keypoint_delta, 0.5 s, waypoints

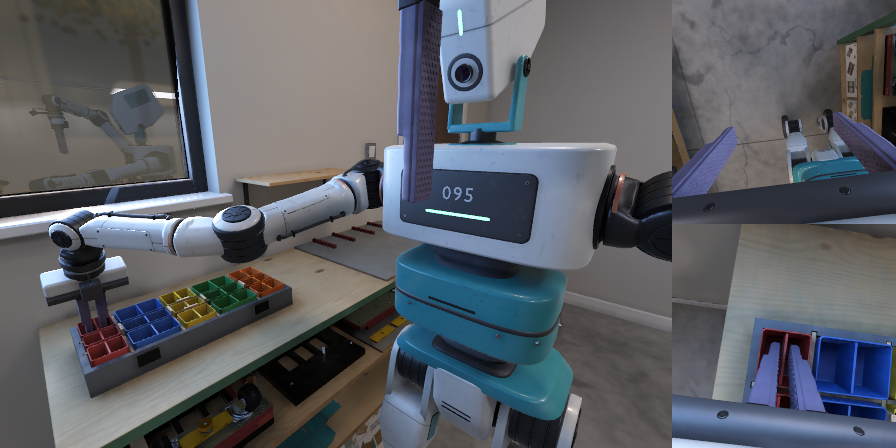R -536 391 603, -25 94 24, 70 1 71, 13. L 108 30 171, 0 100 0, -72 0 69, 128. Base. Camera 443, 0 26 97, 100 2 0

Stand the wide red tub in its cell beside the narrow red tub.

R508470492499500500499501500 L500500500 B500500500
